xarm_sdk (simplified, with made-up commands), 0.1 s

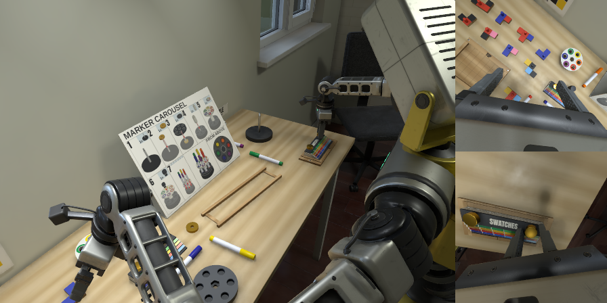R 433 -509 49, 0 0 -100, 49 -87 0, 32. L 491 478 222, 43 25 -87, 50 -87 0, 110. Base. Camera 46 621 732, 51 -66 -56, -80 -60 -3
right.set_servo_cartesian([433.1, -508.9, 49.1, -180.0, 0.3, 29.0])
right.set_gripper_position(246)
left.set_servo_cartesian([490.5, 477.9, 221.7, -179.8, -30.1, 29.8])
left.set_gripper_position(850)
base.move(0.0, 0.0, 0.0)

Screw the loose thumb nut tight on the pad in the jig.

right.set_servo_cartesian([433.4, -508.4, 49.2, -180.0, 0.2, 55.8])
